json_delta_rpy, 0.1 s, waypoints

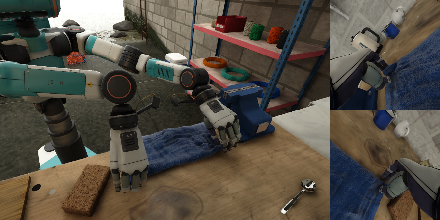R 718 -141 182, -14 -3 -99, 82 -56 -10, 23, tips 15 31 122, 22 67 123, 3 70 124, -14 71 121, -30 72 108. L 864 84 183, 37 -4 -93, -78 53 -33, 23, tips 15 -30 121, 21 -68 123, 4 -68 124, -13 -72 121, -29 -72 108. Camera 915 -318 566, -44 69 -58, 84 55 2

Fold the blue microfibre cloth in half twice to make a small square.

{"right": {"position": {"x": 0.7, "y": 0.7, "z": 0.0}, "rotation": {"roll": 0.0, "pitch": 0.0, "yaw": -0.1}, "grip": 0.53, "thumb": {"thumb_x": 0.0, "thumb_y": -15.7, "thumb_z": 0.3}, "index": {"index_x": -0.8, "index_y": 12.7, "index_z": 0.2}, "middle": {"middle_x": 1.0, "middle_y": 8.6, "middle_z": -1.0}, "ring": {"ring_x": 1.3, "ring_y": 8.0, "ring_z": -1.6}, "little": {"little_x": 2.6, "little_y": 8.8, "little_z": -1.3}}, "left": {"position": {"x": -0.3, "y": 0.0, "z": -0.6}, "rotation": {"roll": 0.0, "pitch": 0.2, "yaw": -0.1}, "grip": 0.64, "thumb": {"thumb_x": 0.9, "thumb_y": 24.1, "thumb_z": 0.1}, "index": {"index_x": -0.6, "index_y": -12.4, "index_z": -0.1}, "middle": {"middle_x": 0.0, "middle_y": -11.6, "middle_z": -1.6}, "ring": {"ring_x": 1.2, "ring_y": -7.3, "ring_z": -1.3}, "little": {"little_x": 1.5, "little_y": -9.1, "little_z": -1.5}}}
